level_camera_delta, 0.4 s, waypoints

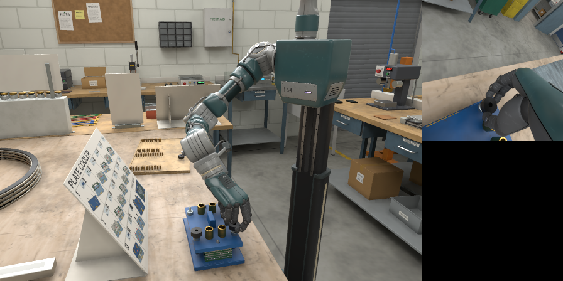R 55 454 669, -1 100 -1, 78 0 -63, 22, tips 15 31 123, 24 68 125, 6 68 124, -9 40 63, -21 40 57. Base. Camera 545, 0 32 95, 100 0 0

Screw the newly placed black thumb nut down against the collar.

R501499501499595499485t502521493i498489497m500489496r499500496l500500497 B500500500
